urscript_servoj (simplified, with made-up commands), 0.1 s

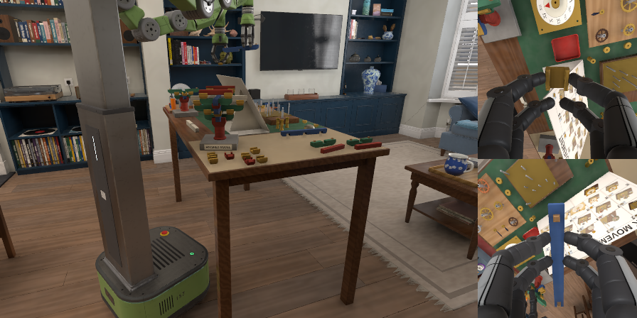R joints -18 70 27 13 124 142 -70, 678 -10 1240, 0 0 -100, -85 -52 0, 13, tips 18 -14 146, 18 15 146, -18 15 146, -18 -14 146. L joints 0 43 52 14 127 139 -93, 667 199 1159, 0 0 -100, 77 -64 0, 25, tips 18 20 147, 18 -21 147, -18 -11 144, -18 11 144. Torso joints 838. Base. Camera -523 -1124 1158, 67 66 -33, 70 -71 -1
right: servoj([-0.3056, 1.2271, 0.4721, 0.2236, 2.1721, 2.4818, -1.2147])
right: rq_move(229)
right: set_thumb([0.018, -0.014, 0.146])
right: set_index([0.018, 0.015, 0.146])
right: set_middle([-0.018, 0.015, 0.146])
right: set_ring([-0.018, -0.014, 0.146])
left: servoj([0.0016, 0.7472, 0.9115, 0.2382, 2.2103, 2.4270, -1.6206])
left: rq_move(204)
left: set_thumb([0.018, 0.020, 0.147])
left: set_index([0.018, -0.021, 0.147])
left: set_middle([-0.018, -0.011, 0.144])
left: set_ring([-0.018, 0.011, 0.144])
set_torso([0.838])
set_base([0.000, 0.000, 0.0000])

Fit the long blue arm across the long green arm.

right: servoj([-0.3056, 1.2147, 0.4926, 0.2205, 2.1676, 2.4888, -1.2200])
right: rq_move(254)
right: set_thumb([0.018, -0.005, 0.142])
right: set_index([0.018, 0.000, 0.140])
right: set_middle([-0.018, 0.002, 0.141])
right: set_ring([-0.018, -0.001, 0.141])
left: servoj([0.0007, 0.7391, 0.9237, 0.2379, 2.2064, 2.4314, -1.6236])
left: rq_move(233)
left: set_thumb([0.018, 0.017, 0.146])
left: set_index([0.018, -0.016, 0.145])
left: set_middle([-0.018, -0.015, 0.145])
left: set_ring([-0.018, 0.016, 0.145])
set_base([0.038, 0.033, 0.0767])
